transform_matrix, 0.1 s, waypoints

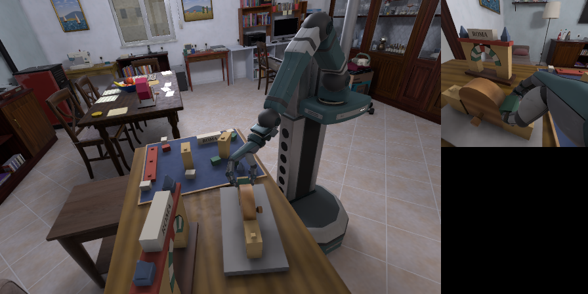R 293 -636 110, 58 -25 -77, -39 -92 0, 35, tips 15 20 124, 21 70 126, 4 70 125. Base. Camera 768 -887 589, -79 31 -53, 41 91 -9
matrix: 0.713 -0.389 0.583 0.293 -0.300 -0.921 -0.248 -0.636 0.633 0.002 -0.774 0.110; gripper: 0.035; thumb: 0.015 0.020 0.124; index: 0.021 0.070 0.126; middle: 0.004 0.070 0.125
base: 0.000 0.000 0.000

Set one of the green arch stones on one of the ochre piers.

matrix: 0.713 -0.389 0.583 0.294 -0.301 -0.921 -0.247 -0.636 0.633 0.001 -0.774 0.109; gripper: 0.021; thumb: 0.015 0.024 0.124; index: 0.021 0.067 0.126; middle: 0.004 0.069 0.125
